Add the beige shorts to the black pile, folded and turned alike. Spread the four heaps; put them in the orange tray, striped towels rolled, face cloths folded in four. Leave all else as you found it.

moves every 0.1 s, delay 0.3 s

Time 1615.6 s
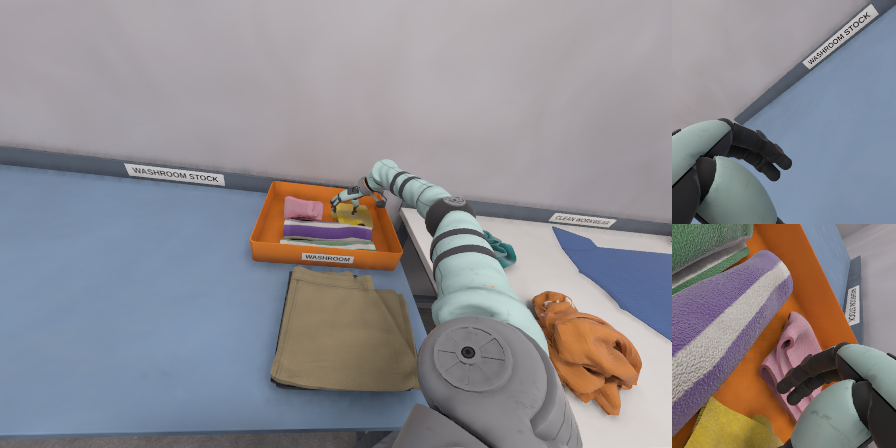C537 R523612418501597526400500504055t513505605i517573605m504573606e565558339 L396579260485597521556526421054t513494604i518427605m503427605e390534162 E454529

R500503498500500499500
R500508498500500497500
R500510499500500497500e493511502
R499510499500500497500e492512501
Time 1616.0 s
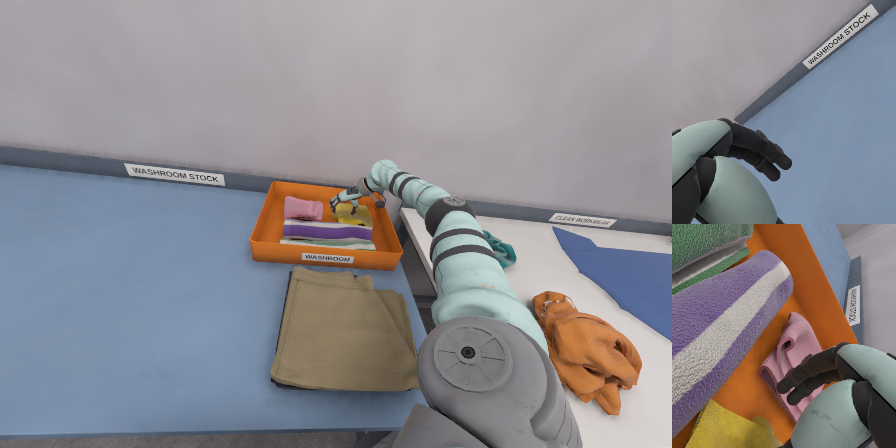C537 R523613418501597526400500504055t513505605i517573605m504573606e565558339 L396579260485597521556526421054t513494604i518427605m503427605e390534162 E454529

R500511498500500497500
R500510498500500497500
R500508498
R500506498
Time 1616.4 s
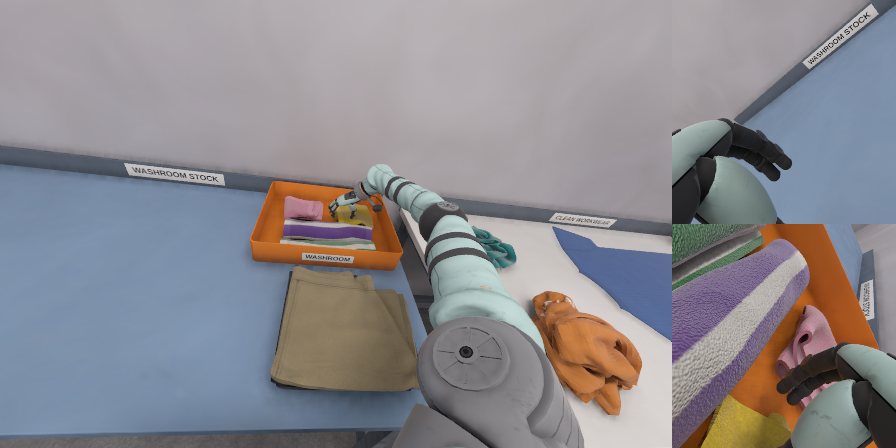C537 R523618418506597526400505504055t513505605i517573605m504573606e564562340 L396579260485597521556526421054t513494604i518427605m503427605e390534162 E454529

R500506498
R500505498
R500505498t501501499
R501505498
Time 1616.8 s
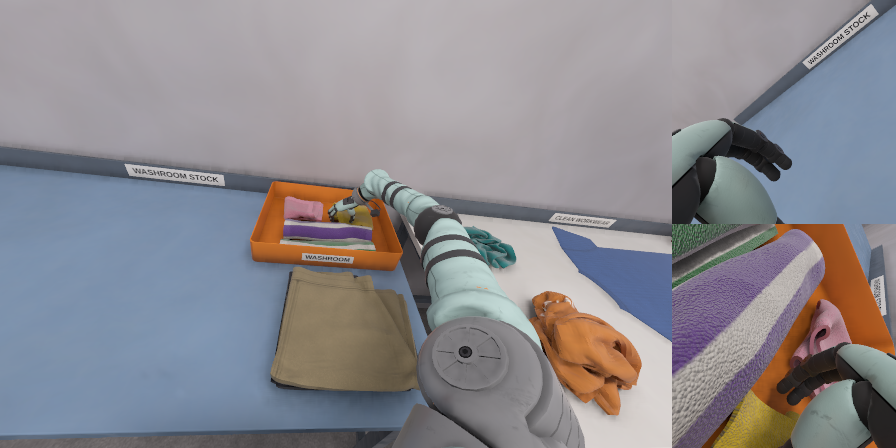C537 R523623418508596525400507504055t512505605i517573605m504573606e562564340 L396579260485597521556526421054t513494604i518427605m503427605e390534162 E454529

R501504498
hold
Rt504502501
hold
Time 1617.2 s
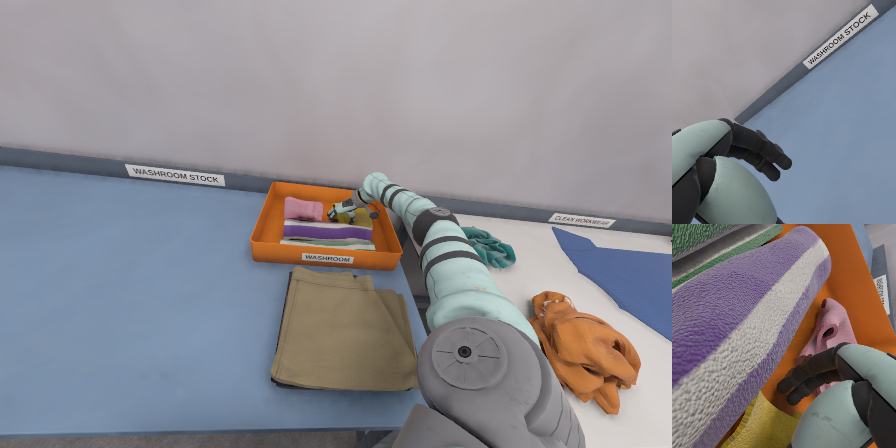C537 R523625418508596526400507504056t511505604i517573605m504573606e561566340 L396579260485597521556526422054t513494604i518427605m503427605e390534163 E454529

Rt503506501i500497500m500497500
Rt503511500i500491500m500491499
Rt502513500i500487500m500488499
Rt502513500i500488500m500488500
Rt503499500i500488500m500488500
Ri500488500m500489500
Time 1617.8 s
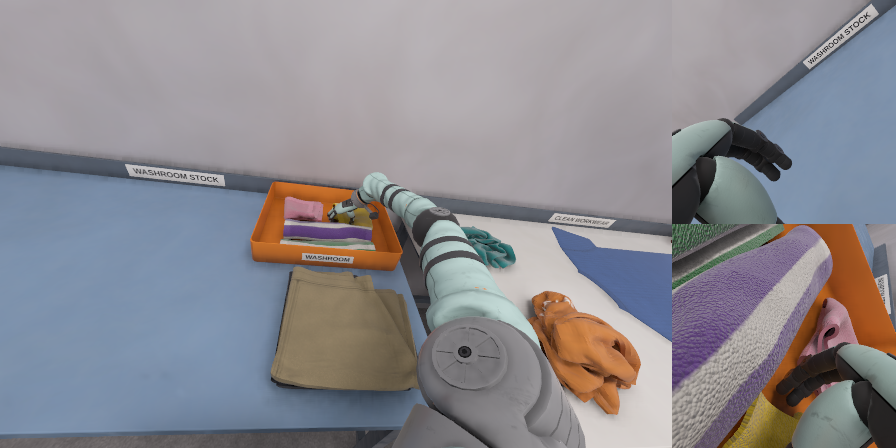C537 R523625418508596526400508504052t510505604i517570605m504570605e561566340 L396580260485597521556526421054t513494604i518427605m503427605e390534163 E454529

Rt504508500i500497499m500499499
Rt505527496i500489496m500496498
Rt506542488i499482491m500492496
Rt507542485i499480491m500489496
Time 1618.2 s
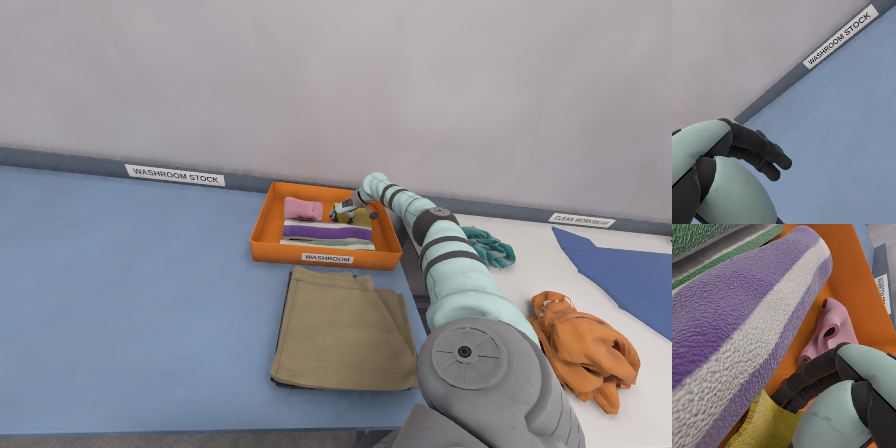C537 R523625418508596526400508504035t509508604i517555605m504555605e561566340 L396579260485597521556526422054t513494604i518427605m503427605e390534163 E454529

Rt506531486i500483492m500488496
Ri500483492m501489496
Rt505526487i498482492m501488496
Rt505527486i500481491m501488496
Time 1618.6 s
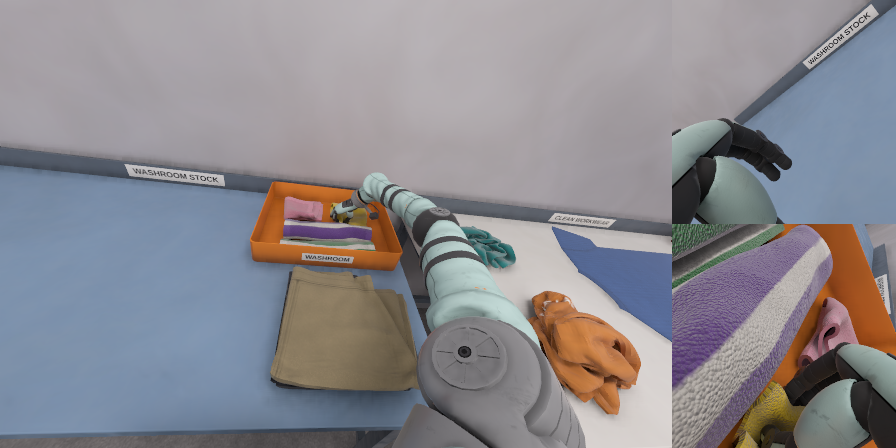C537 R523625418508596526400507504005t512530601i517545602m503550603e561566340 L396579260485597521556526421054t513494604i518427605m503427605e390534163 E454529

Rt505528485m500487495
Rt505527487i499481491m500487495
Rt504523490i500484493m501489496
Rt504519493i500486495m502491497
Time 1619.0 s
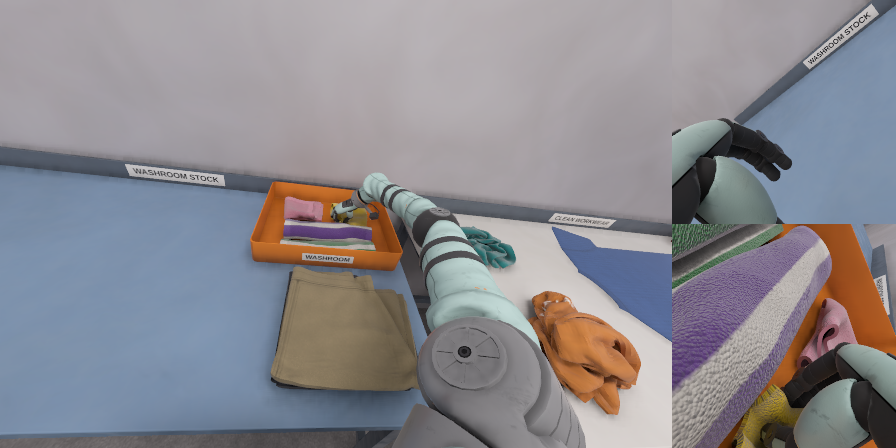C537 R523625418508596526400507504003t512530602i517544603m504548604e562566340 L396579260485597521556526421054t513494604i518427605m503427605e390534163 E454529

Rt503515495i500489496m502492497
Rt503511498i501492498m501493498
Rt503508498i501494498m501494498
Rt502506499i499496499m501495499
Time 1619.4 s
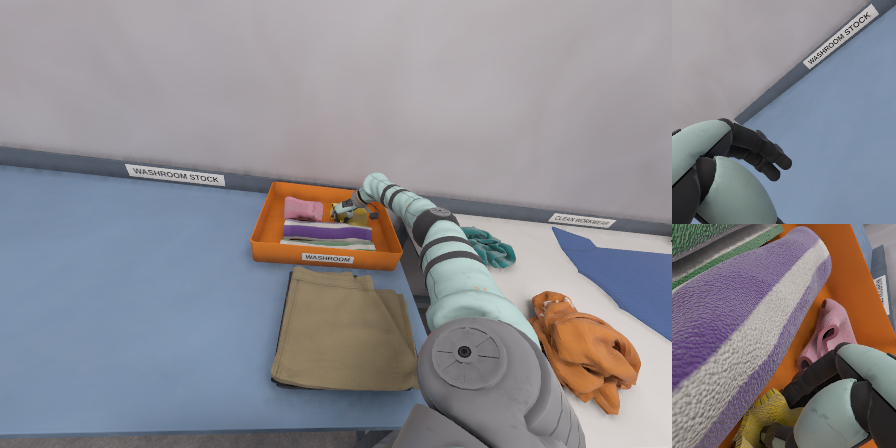C537 R522625418508596526400507504003t511529603i516543604m503547605e562566340 L396579260485597521556526422054t513494604i518427605m503427605e390534163 E454529

Rt502505499
Rt502504500i500497500
Rt502503500
Rt502502500i500498499m500496498
hold
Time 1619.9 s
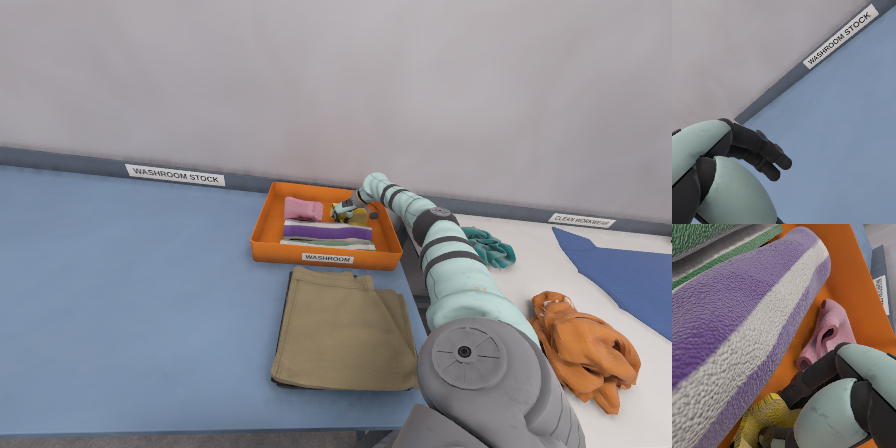C537 R522625418508596526400507504004t511528604i517543605m504546606e562566340 L396579260485597521556526422054t513494604i518427605m503427605e390534163 E454529

hold
Rm500496499
hold
hold
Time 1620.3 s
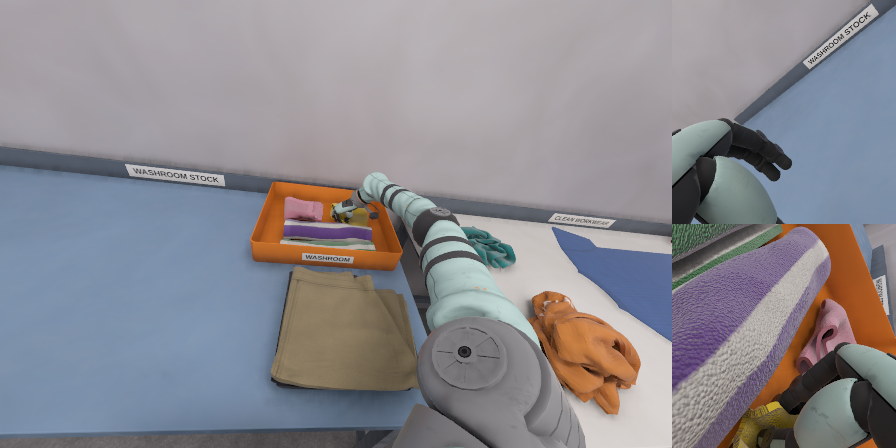C537 R522624418508596526400507504005t511527604i517542605m503545606e562566340 L396579260485597521556526422054t513494604i518427605m503427605e390534163 E454529

hold
R501499500
R501496500501500501500
R501494500
R501491500501500501500
R500490500502500502500
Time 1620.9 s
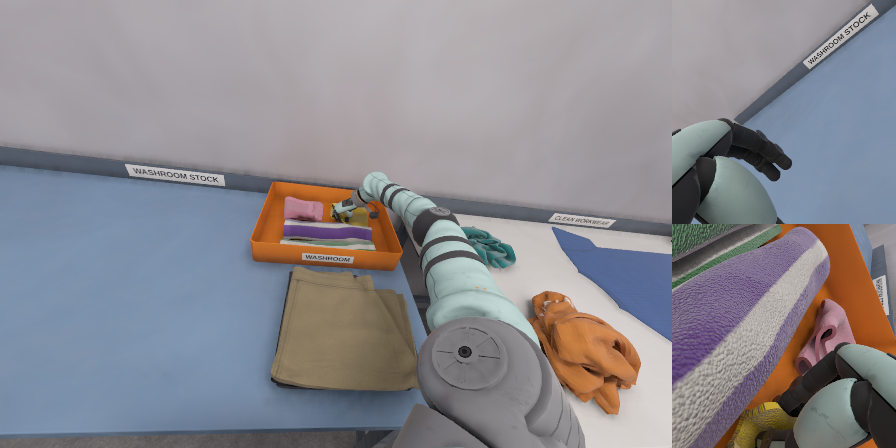C537 R522624418508596526400507504005t511525605i517541605m503544606e561566340 L396579260485597521556526421054t513494604i518427605m503427605e390534163 E454529

R499491501503501502500i501501500
R500491502503501502500
R501490503503501502500
R500491502503501502500
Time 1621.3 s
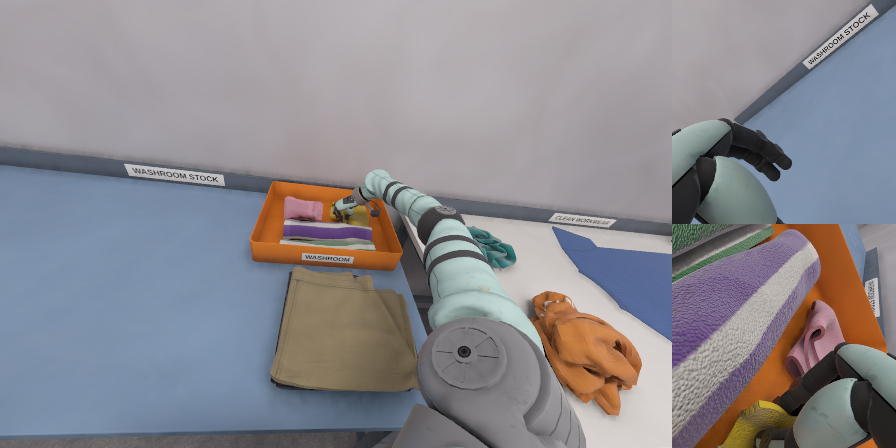C537 R522621419506596528400505504004t512525605i517540605m503543606e563564339 L396579260485597521556526421054t513494604i518427605m503427605e390534162 E454529

R500491502503501501500
R500491502503501501500
R500491502503501502500
hold
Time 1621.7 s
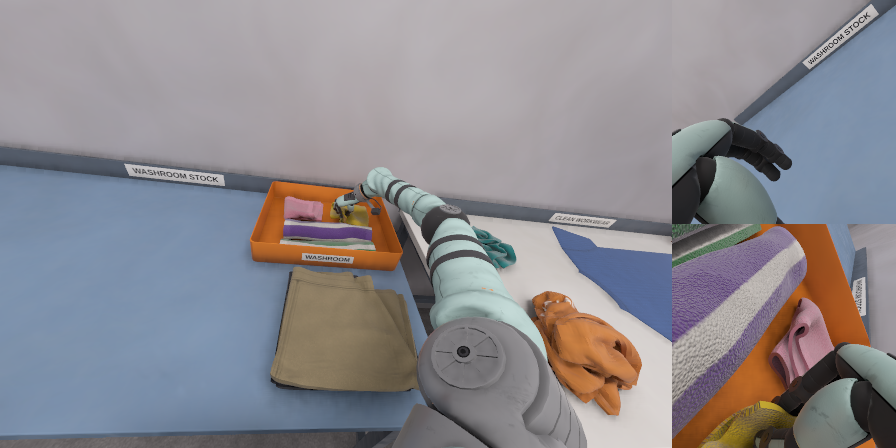C537 R522618421504595532400502506004t512525605i518540605m503543606e565563339 L396579260485597521556526421054t513494604i518427605m503427605e390534162 E454529

R500497499501500500500
hold
hold
R500498501501501500500
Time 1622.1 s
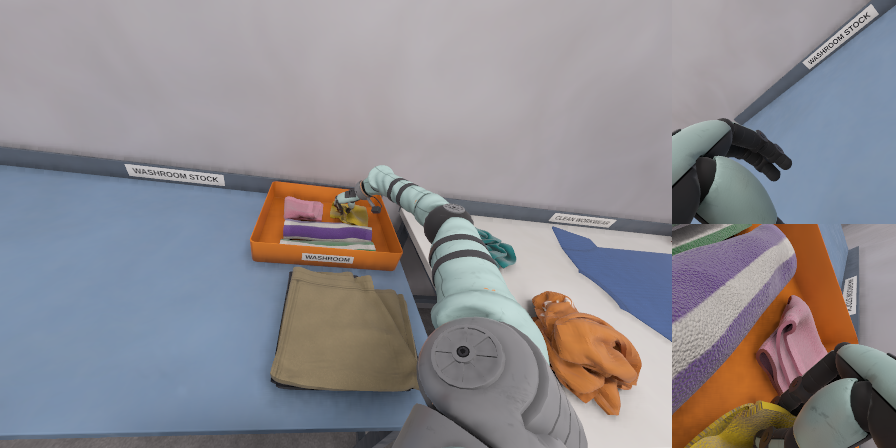C537 R522616422502594535400500507004t512525605i518540605m503543606e566562339 L396579260485597521556526421054t513494604i518427605m503427605e390534162 E454529

R499497505503502500500
R498496506503502500500
R499496506503502500500
R499497506504502500500
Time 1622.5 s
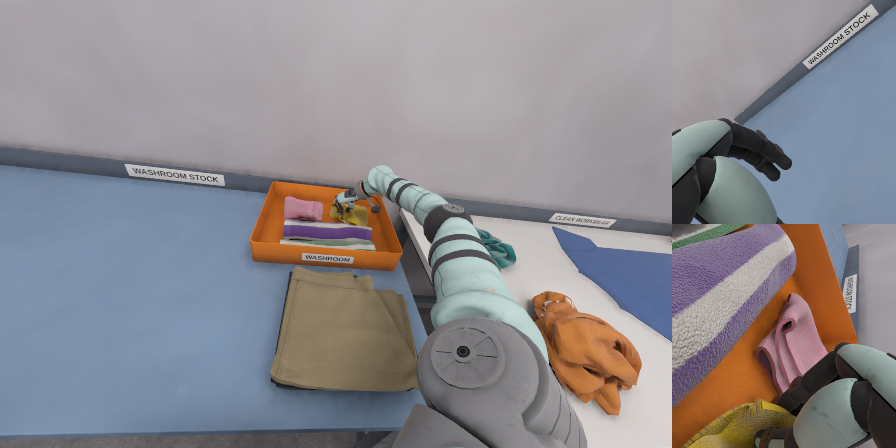C537 R522615423503593537400500508004t512525605i518540605m503543606e566562339 L396579260485597521556526421054t513494604i518427605m503427605e390534162 E454529

R499497506504503499500
R499499506503503499500
R498501505503502500500
R497501505503502500500
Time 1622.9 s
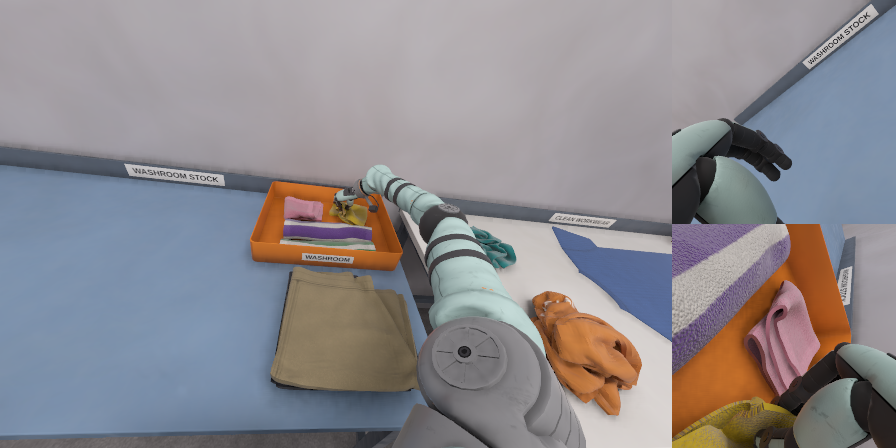C537 R521615427504591541401500511003t512526605i518540605m503542605e564563339 L396579260485597521556526421054t513494604i518427605m503427605e390534162 E454529

R498502505502502499500
R498502504502502499500
R498502504503503500500
R499503502
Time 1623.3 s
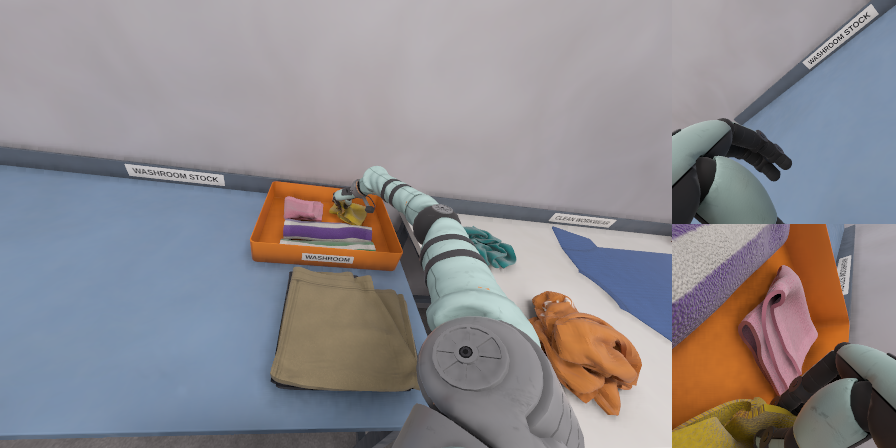C537 R520616430507589544401500515003t512526605i518540605m503542605e561564340 L396579260485597521556526421054t513494604i518427605m503427605e390534162 E454529

R499505500500500500500
R499506500499500500500
R499506500499500500500
R499503499
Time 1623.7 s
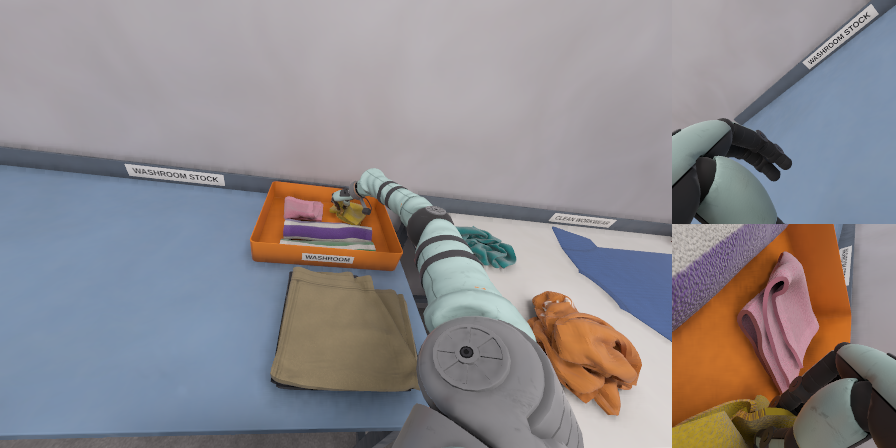C537 R520618432508588546402500518003t512526605i518540605m503542605e559566340 L396579260485597521556526421054t513494604i518427605m503427605e390534162 E454529

R500500498
hold
hold
hold
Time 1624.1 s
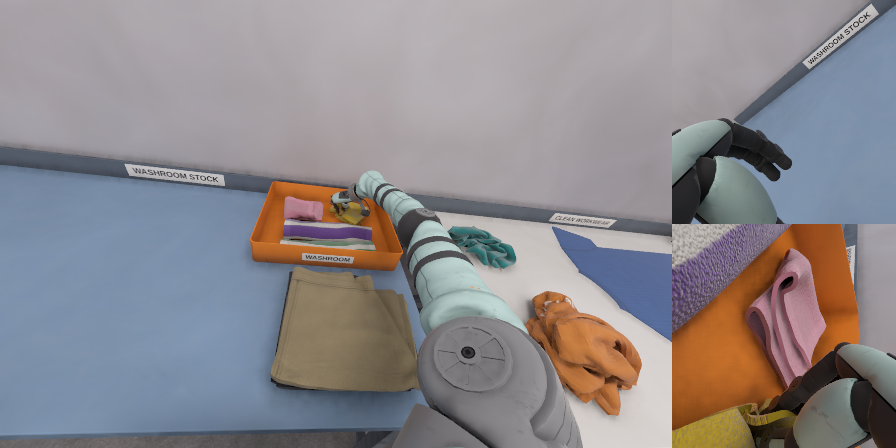C537 R519621432508589545401500517003t512526605i518540605m503542605e554568341 L396579260485597521556526421054t513494604i518427605m503427605e390534162 E454529

hold
R501496496499500499500
R501494493498499498500
R502494492498498497500
R502494491498498497500
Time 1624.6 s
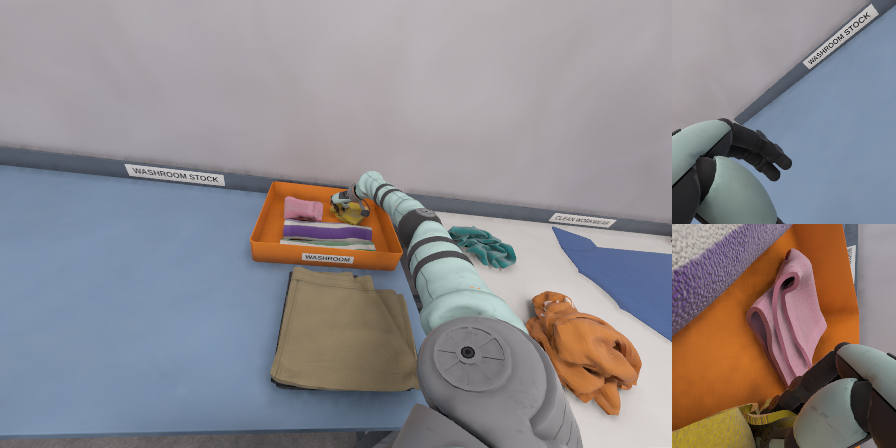C537 R519621432508589545401500517003t512526605i518540605m503542605e554568341 L396579260485597521556526421054t513494604i518427605m503427605e390534162 E454529

R501493491498499498500
R501494492498499498500
R502496493498498497500
R502499492497498497500
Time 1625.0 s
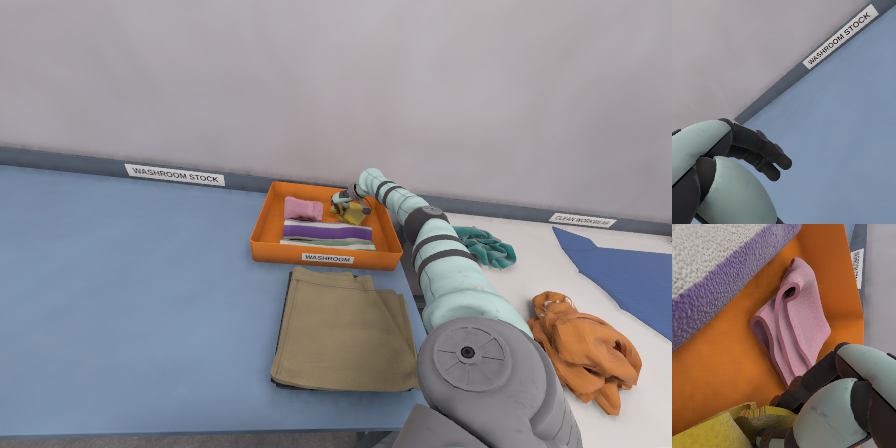C537 R520619430511590542401505515003t512526605i518541605m503542605e557566341 L396579260485597521556526421054t513494604i518427605m503427605e390534162 E454529

R501500492497498497500
R501500492497498497500
R501500492497498497500
R501500492496498497500
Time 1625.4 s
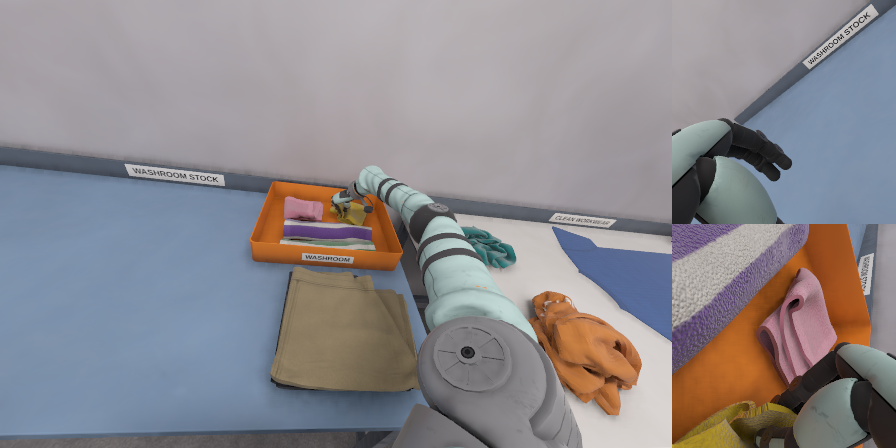C537 R521619427513591539401509513003t512526605i518541605m503542605e559564340 L396579260485597521556526421054t513494604i518427605m503427605e390534162 E454529

R501500492496498497500
R500500492497498497500
R499501492497499495500
R499503492496499494500
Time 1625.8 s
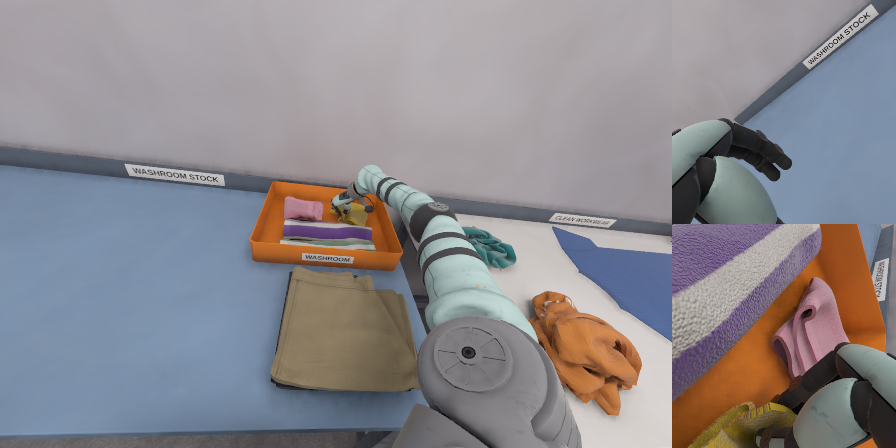C537 R521620424517592535401514509003t512527605i518541605m503542605e559563341 L396579260485597521556526421054t513494604i518427605m503427605e390534162 E454529

R499504492495499494500
R499503493495499494500m500499500
R499501495497499496500
hold
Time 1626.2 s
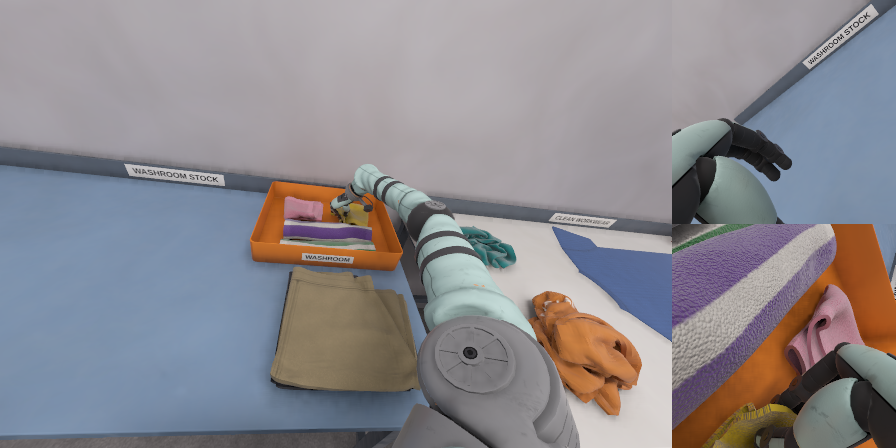C537 R521621421522593531403522506003t513527605i518541605m503542605e557563341 L396579260485597521556526421054t513494604i518427605m503427605e390534162 E454529

hold
Ri500499500
hold
hold
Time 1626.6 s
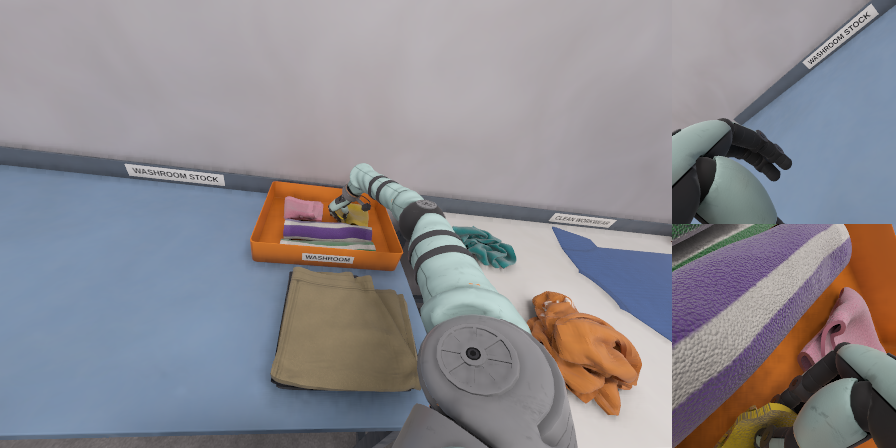C537 R521623420527593526404527503002t512527605i518541605m503541605e554563342 L396579260485597521556526421054t513494604i518427605m503427605e390534162 E454529

hold
R500497498t500502500i499500500m500501500
R499497498t500496500i500509501m500510501
R499496498t500488500i500518502m500521501
R499496498t500485500i500523500m500524500
R500496498500500501500t500487500i500520499m500516499
R500496498500500502500i500515498m500509499
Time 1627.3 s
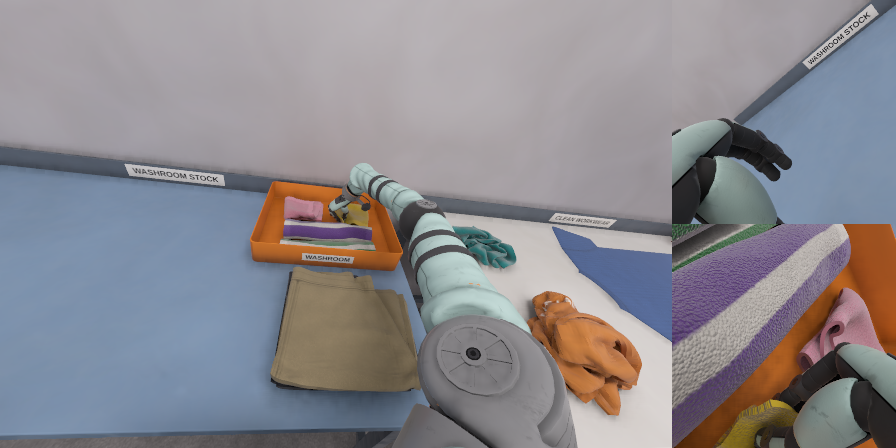C537 R521622420527593526404527503003t512527605i518542606m503542606e554563342 L396579260485597521556526421054t513494604i518427605m503427605e390534162 E454529

R500495498501500502500i500507498
R500494498501500502500
R499493498500500503500m500501500
R499492498500500504500
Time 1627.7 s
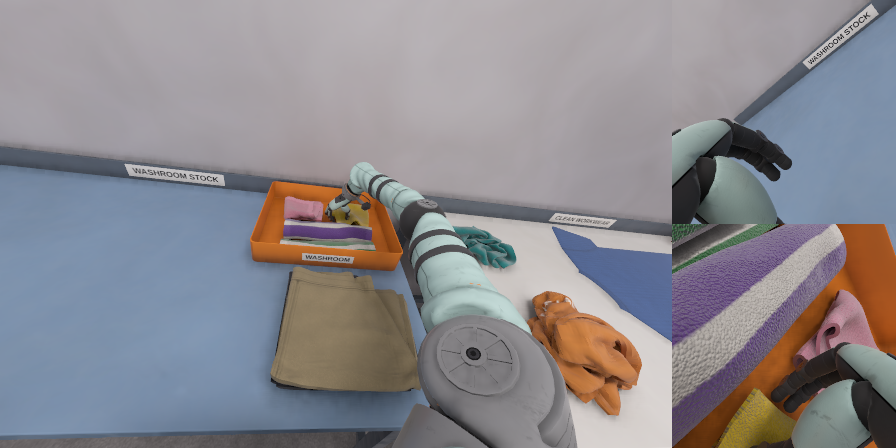C537 R520622419526593526404526503041t512512605i518565606m503565605e554563342 L396579260485597521556526421054t513494604i518427605m503427605e390534162 E454529

R500491498500500505500
R501488498500500505500
R505483498501501506500
R508480498501502508500
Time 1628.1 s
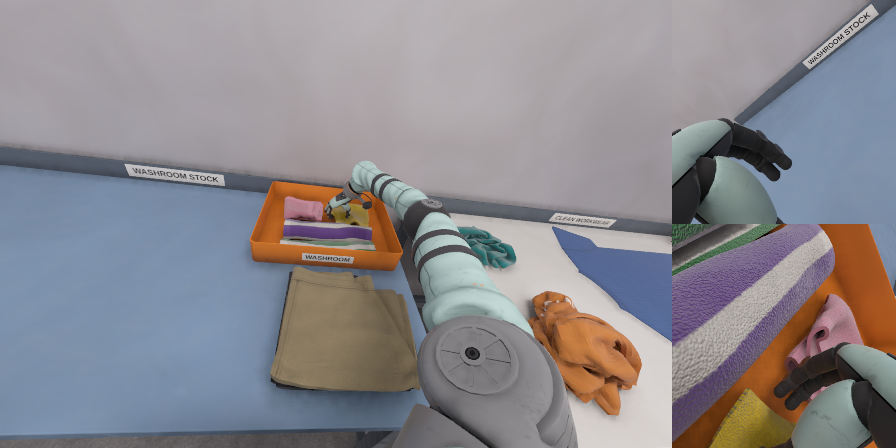C537 R520619419522594527402522503044t512511605i518568605m503567605e556562341 L396579260485597521556526421054t513494604i518427605m503427605e390534162 E454529

R512483499500502508500
R514487499500502506500
R515489499500502505500
R514489499500502504500
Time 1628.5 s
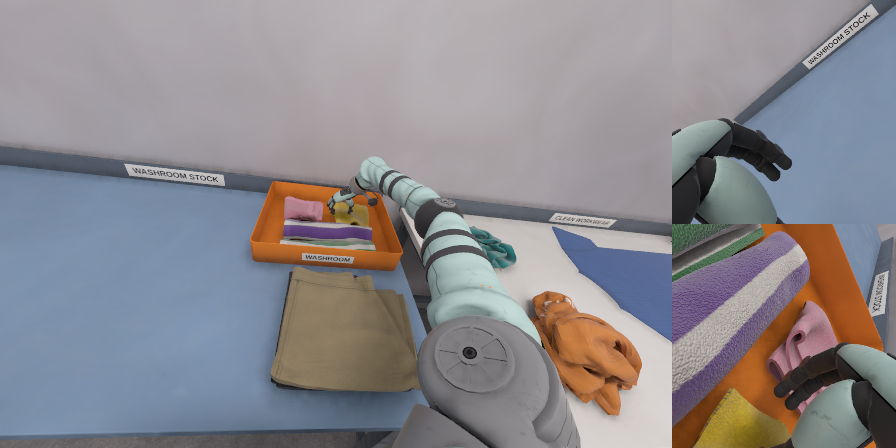C537 R521613419513595527401512505045t512511605i518568605m503567605e562560340 L396579260485597521556526421054t513494604i518427605m503427605e390534162 E454529

R508493499
R502496498501501501500
R500498498
R500498498500500500500
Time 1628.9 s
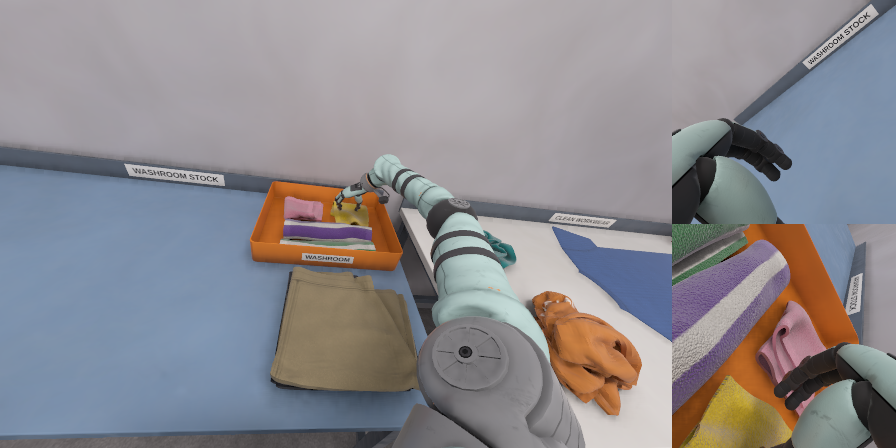C537 R527609420506596527400504508045t512511605i518568605m503567605e567559339 L396579260485597521556526421054t513494604i518427605m503427605e390534162 E454529

R500498498
hold
hold
hold
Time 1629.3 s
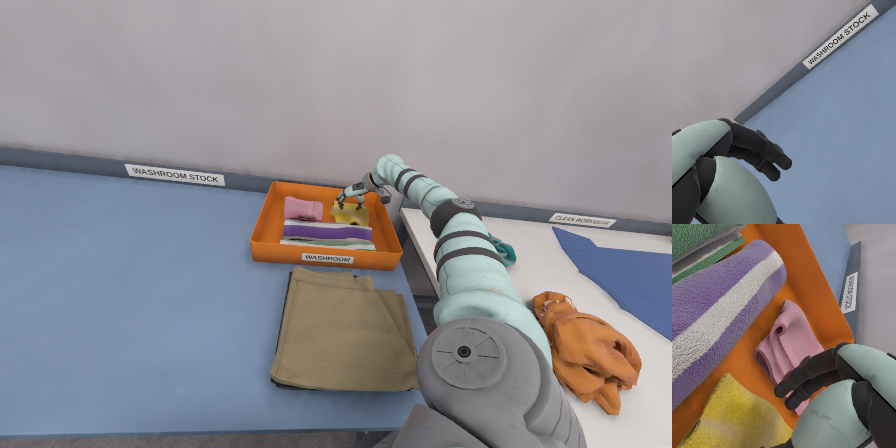C537 R528608420506596527400503509045t512511605i518568605m503567605e568558338 L396579260485597521556526421054t513494604i518427605m503427605e390534162 E454529

R504504498
R508509498499501501500
R509511498498501502500
R509511498
R509511498499501502500e498513500
R508510498499501502500e497515500
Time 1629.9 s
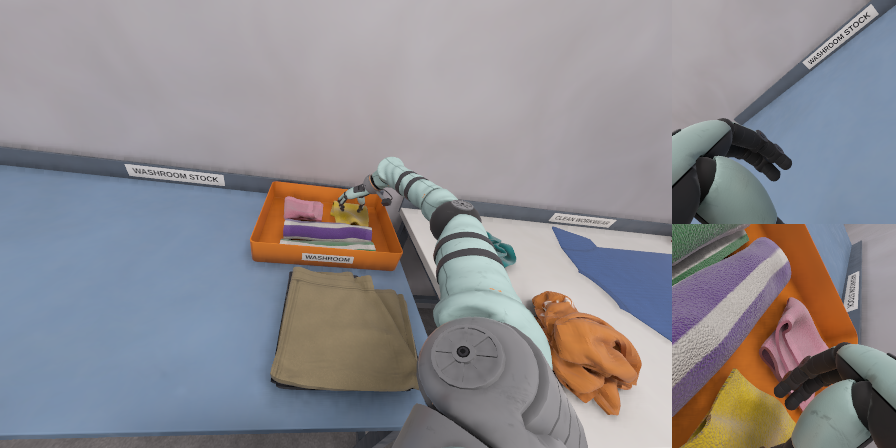C537 R530611420505596526400503509045t512511605i518568605m503567605e568560338 L396579260485597521556526421054t513494604i518427605m503427605e390534162 E454529

R506510498
R503509498
R501509497
R501509497
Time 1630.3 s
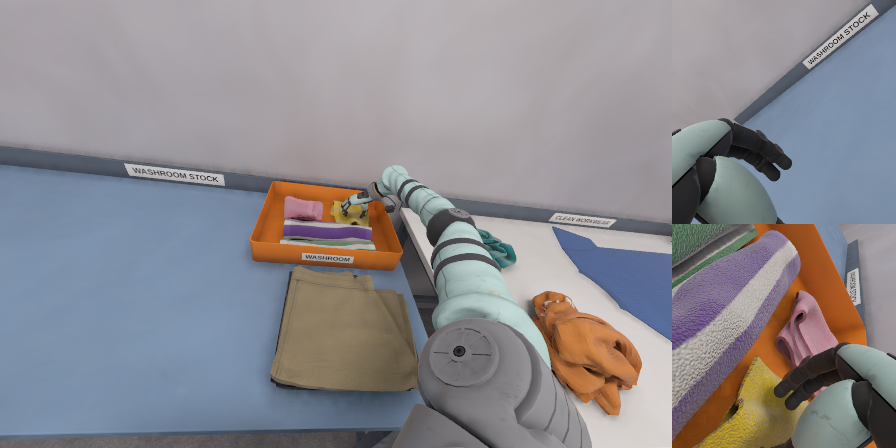C537 R533616419503597524401500510045t512511605i518568605m503567605e568565338 L396579260485597521556526421054t513494604i518427605m503427605e390534162 E454529

R501508498
R500507498
R500504498t501500500
hold
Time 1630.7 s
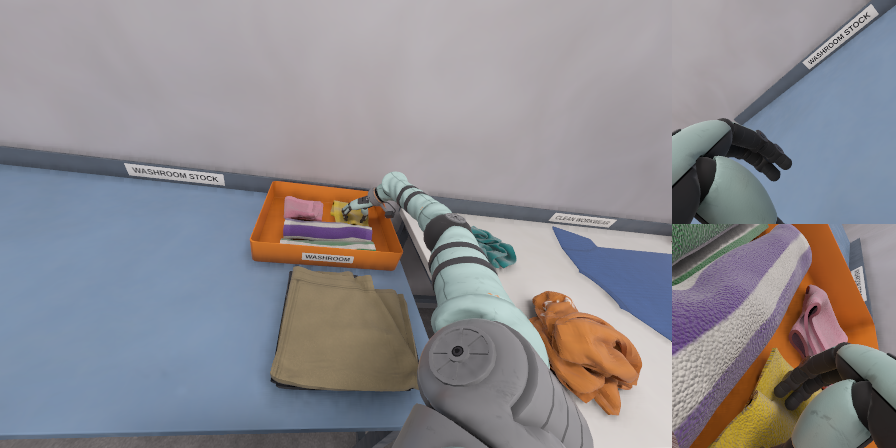C537 R534621419502597524401500510045t512511605i518568605m503567605e568567338 L396579260485597521556526421054t513494604i518427605m503427605e390534162 E454529

Rt502500500
Rt503500500m501501500
hold
R500502498
